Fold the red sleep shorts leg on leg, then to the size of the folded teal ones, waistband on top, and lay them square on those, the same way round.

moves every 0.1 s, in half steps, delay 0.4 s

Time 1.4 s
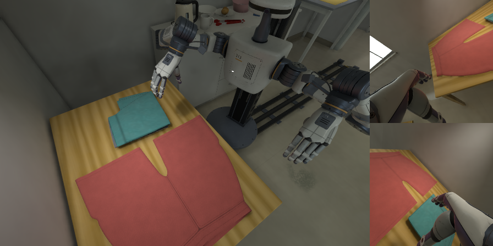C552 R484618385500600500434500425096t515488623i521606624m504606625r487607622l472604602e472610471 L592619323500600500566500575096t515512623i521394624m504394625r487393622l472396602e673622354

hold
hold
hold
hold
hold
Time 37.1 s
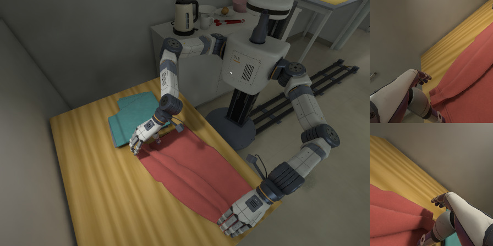C552 R460663346482598488420478445096t515490624i521603625m504603626r487604622l472602603e483611448 L542663280482598488581522554096t514510624i521397625m504397625r487396622l472400605e635642344

R487502490 L484502494l499498499
R486500488 L481500491
R486502488 L481500491
R486500488 L483500490
R486500488 L481500491
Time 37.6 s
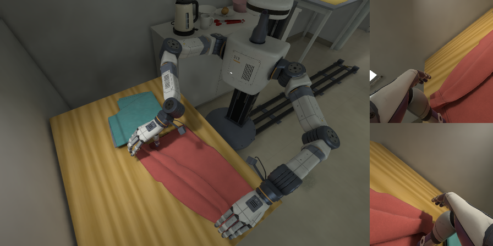C552 R458664344472594481422466447096t515488623i521606624m504606625r487607622l472604602e483611448 L540664278472594482578534552096t515513623i522394624m504394625r487393622l473397603e637646345

R486500488 L481500491
R486500488 L481500491
R486500488 L481500491
R486500486 L481500491
R486500486 L482500492e480490500
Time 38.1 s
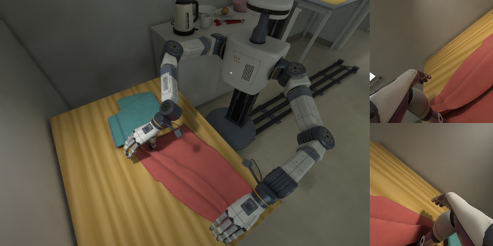C552 R455665342472594481422466447096t515488623i521606624m504607625r487607622l472604602e484613446 L536664276472594482578534553096t515512623i522394624m504394625r487393622l472396602e632645345

R486500488 L483500490
R486500488 L481500491
R486500488 L482500492
L487500495
hold
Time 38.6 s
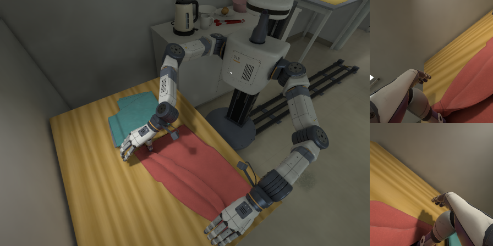C552 R451665338472594481422466447096t515488623i521606624m504607625r487607622l472604602e486615444 L531664274472594482578534553096t515513623i522394624m504394625r487393622l472396602e626644345

R500500500
hold
hold
hold
hold
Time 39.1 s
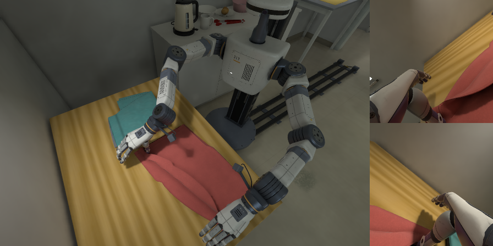C552 R449665336472594481422466447096t515488623i521606624m504607625r487607622l472604602e488617442 L528664272472594482578534553096t515513623i522394624m504394625r487393622l472396602e622643345

hold
hold
hold
hold
hold
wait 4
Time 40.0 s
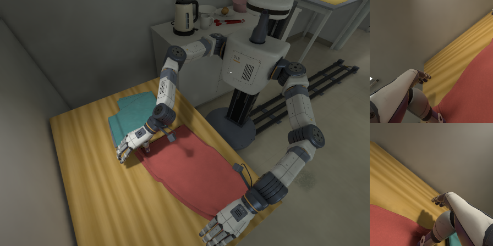C552 R449665336472594481422466447096t515488623i521606624m504607625r487607622l472604602e488617442 L528664272472594482578534553096t515513623i522394624m504394625r487393622l472396602e622643345

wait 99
R500492500 L503480501
R500482500499500498500 L504460505499498498500
R501470502 L508446508
R502466504 L512450512503496497500t500499500i500501500m500501500r500501500
R503466503501500497500 L518454518504492494500
